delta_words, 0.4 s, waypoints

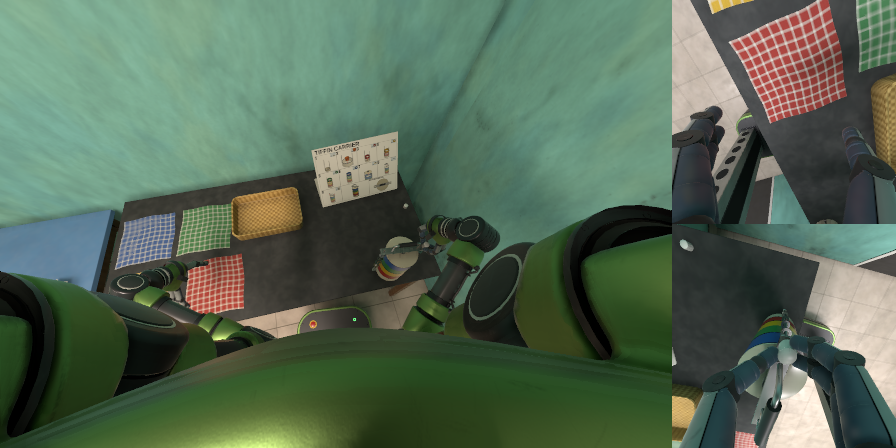R 315 736 278, 0 100 -1, 50 0 -87, 10, tips 0 -13 145, 12 15 146, -12 14 147. L -496 798 154, 0 100 0, 24 0 97, 126, tips 0 75 145, 12 -74 147, -12 -74 147. Base. Camera 1027, 0 90 43, 100 0 0

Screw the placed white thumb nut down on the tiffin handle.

R right 1 cw 33 close 10t500511495i500491497m500490496 L right 0 B500500500
